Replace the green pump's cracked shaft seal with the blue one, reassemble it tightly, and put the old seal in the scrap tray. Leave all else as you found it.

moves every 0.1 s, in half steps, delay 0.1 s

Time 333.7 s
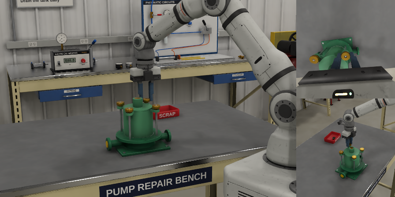C513 R496593646500600500599500510028e557499587

R498500498500612500500
R498500498500612500500
R498500498500614500500
R498500498500614500500
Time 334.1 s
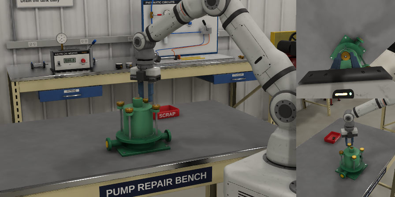C513 R496593646500600500582500443028e557499587

R498500500502612500500
R498500500502612500500
R498500500500612502500
R498500500500614502500
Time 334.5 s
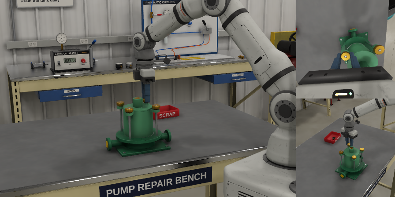C513 R496593646501600500514500401028e557499587

R498500500502606500510
R498500500502568500509
hold
hold
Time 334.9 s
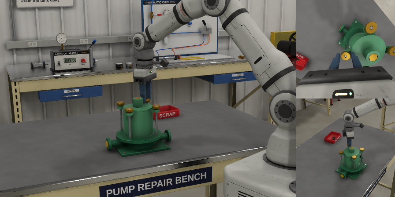C513 R496594646500600500455500411037e557499587

R500498500500492500500
R500498500500450500500
R500500500500406500500
R502500500500382500500
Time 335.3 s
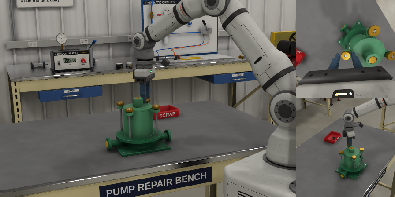C513 R496593646500600500477500403037e557499587

R502500500500378500500
R500500500500376500500
R500500500500376498500
R500498500500376498500
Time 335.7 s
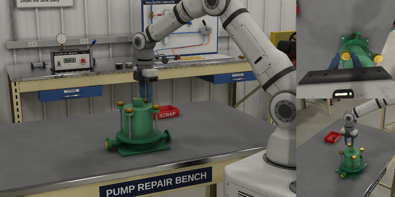C513 R496594646500600501570500428037e558499587

R500498498498378500500
R500500500498378500500
R500500500500378500500
R500500500500376500500
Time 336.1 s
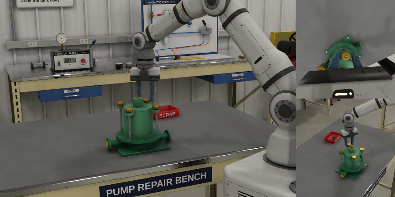C513 R496594646500600500600500498037e558499587

R500498498500376500500
R502500500500378498500
R500500500500378498500
R500500500500376500500
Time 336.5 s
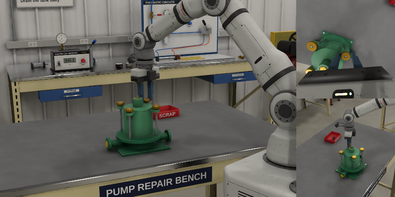C513 R496594646500600500564500576037e558499587

R500500500500376500500
R502500500500378500500
R500500500500378500500
R500498500500376500500
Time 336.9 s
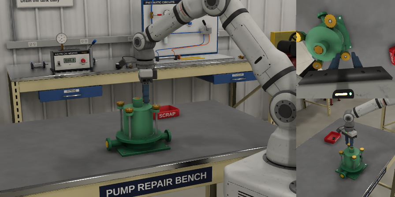C513 R496594646500600500481500598037e557499587

R500498500500376500500
R500500498500376498500
R500500498500386498481
R500500500500428500500
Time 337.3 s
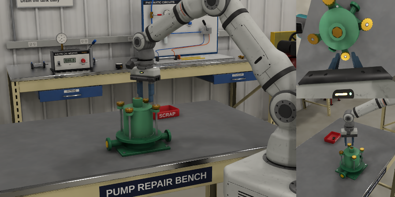C513 R496594646500600500411500546037e557499587

R500498500500472500500
hold
hold
hold
hold
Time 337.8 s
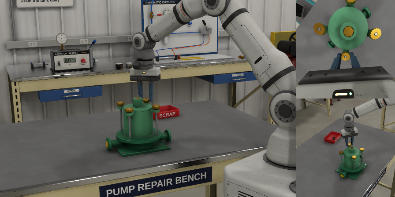C513 R496594646500600500403500526029e557499587

hold
R498500502500546502500
R498500502500592502500
R498500500500612500500
R500500500502614500500
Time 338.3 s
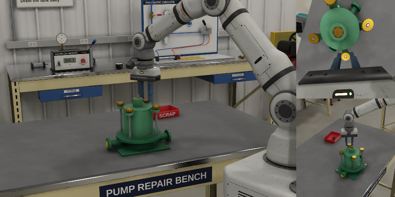C513 R496594646500600500422500562029e557499587

R500500500502616500500
R500500500500614502500
R500500500500612502500
R500500500502612500500
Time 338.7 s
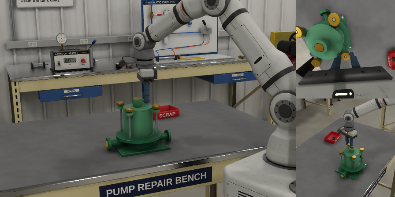C513 R496594646500600500492500600029e557499587

R500500500502614500500
R500500500500614500500
R500500500500614500500
R500500500500612500500
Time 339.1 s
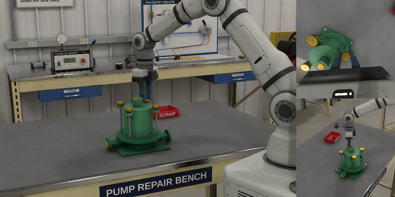C513 R496594646500600500568500573029e557499587

R500500498500612500500
R500500498502612500500
R498500498502614500500
R498500498500614500500
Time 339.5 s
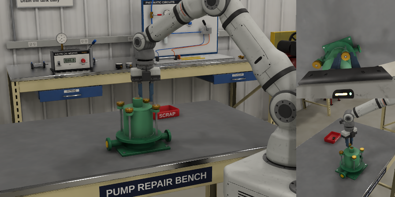C513 R496594646500600500600500501029e558499587

R498500498500612500500
R498500498500612500500
R498500498500612502500
R498500498500614502500
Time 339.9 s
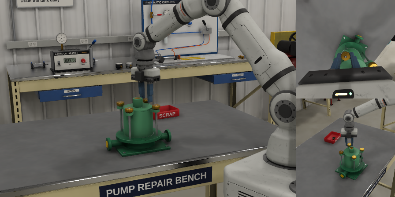C513 R496594646500600500569500427029e557499587

R498500498500614502500
R498500500500612500500
R498500500500612500500
R498500500502606500510
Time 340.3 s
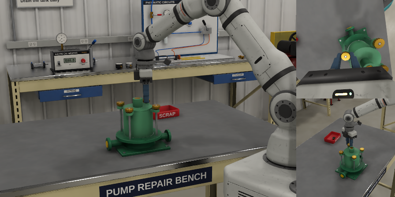C513 R496594646500600500484500401029e557499587

R498500500502568500508
R498500500500526502500
hold
R500498500500492500500
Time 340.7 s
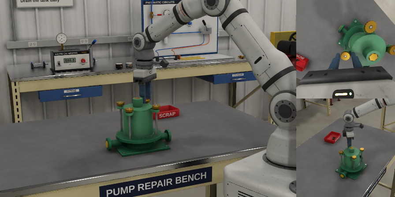C513 R496594646500600500455500411037e557499587

R500498500500452500500
R500500500500408500500
R502500500500386500500
R500500500500384500500
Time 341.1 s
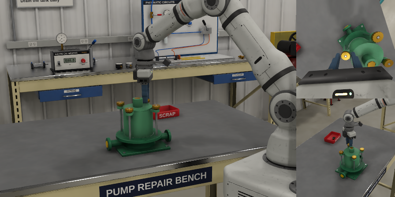C513 R496594646500600500497500400037e557499587

R500500500500382500500
R500500500500382500500
R500498500500382500500
R500498498500382500500
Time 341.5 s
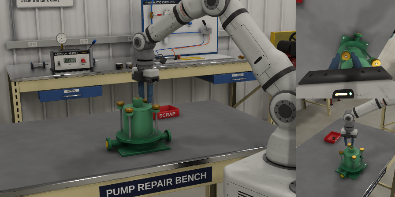C513 R496594646500600500580500440037e557499587

R500500498500382500500
R500500500500382498500
R500500500500382498500
R500500500500382500500
